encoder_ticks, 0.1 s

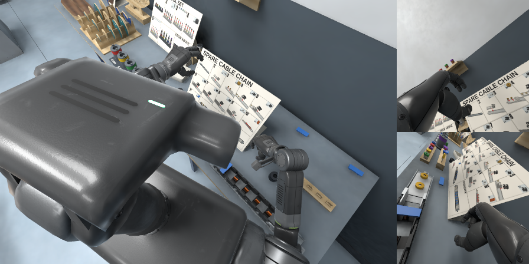R joints 7 22 -13 124 40 -86 -15, 369 -139 84, 1 4 -100, 70 71 3, 20, tips 15 22 124, 15 71 126, 6 44 74, -10 40 66, -21 39 60. L joints 26 57 -23 138 17 -53 50, 469 200 333, 68 -19 -71, -68 18 -71, 41, tips 15 -19 124, 24 -75 125, 6 -74 125, -10 -40 66, -22 -39 59. Torso joints 397. Base. Camera 14 -88 817, 39 26 -88, 49 -87 -3
2122,2297,1905,3459,2503,1072,1875,20,15,22,124,15,71,126,6,44,74,-10,40,66,-21,39,60,2348,2700,1782,3616,2245,1441,2618,41,15,-19,124,24,-75,125,6,-74,125,-10,-40,66,-22,-39,59,397,0,0,2048

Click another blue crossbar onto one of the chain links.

2155,2294,1941,3393,2464,1100,1909,20,16,22,124,15,70,126,6,44,74,-10,40,66,-21,39,59,2348,2700,1781,3616,2245,1441,2618,41,15,-18,124,24,-75,125,6,-75,125,-10,-40,65,-22,-39,60,397,0,0,2048
